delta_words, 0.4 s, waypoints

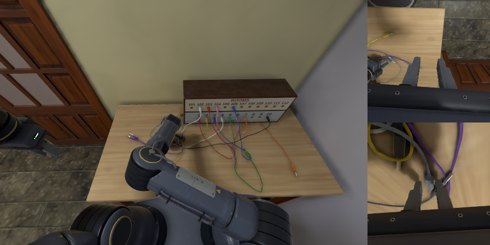R -127 747 439, -34 93 10, -31 -1 -95, 23. L -388 390 195, 1 99 10, -100 1 5, 29. Base. Head 0 52. Camera 773, 0 79 61, 100 0 0

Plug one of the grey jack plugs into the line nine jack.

R down 8 tipaway 0 L right 0
